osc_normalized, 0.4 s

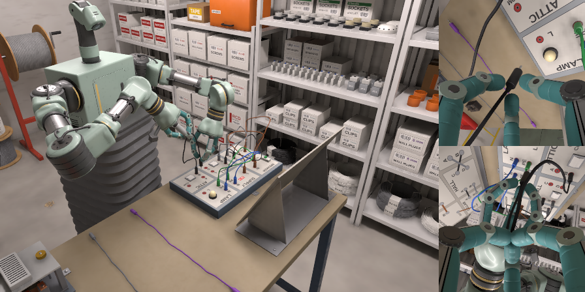R 443 -10 307, 38 52 -77, -81 59 0, 0, tips 0 -9 134, 7 4 134, -6 4 134. L 470 27 203, -15 -38 -91, 29 87 -41, 18, tips 0 18 145, 15 -9 144, -13 -8 144. Base. Camera 1012 -833 841, -41 76 -50, 88 47 -1

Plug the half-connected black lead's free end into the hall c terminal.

[0.000, 0.000, 0.000, 0.000, 0.000, 0.000, 1.00, 0.000, 0.000, 0.000, 0.000, 0.000, 0.000, 0.000, 0.000, 0.000, -0.008, -0.016, -0.043, 0.000, 0.000, 0.000, 0.61, 0.000, 0.011, 0.007, 0.012, -0.006, 0.013, -0.015, -0.011, 0.009, 0.000, 0.000, 0.000]
